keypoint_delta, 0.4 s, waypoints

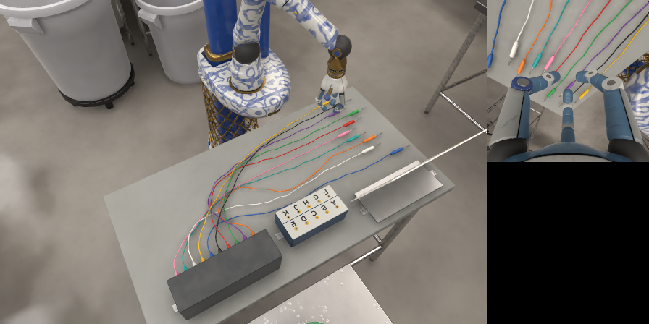R 293 973 903, 5 99 -9, -57 10 81, 29, tips 0 -23 147, 20 12 146, -20 11 146. Base. Camera 2007, -3 83 56, 100 4 0

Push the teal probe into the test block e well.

R499500500498500503503499496t500500500i500499500m500500500 B500533501
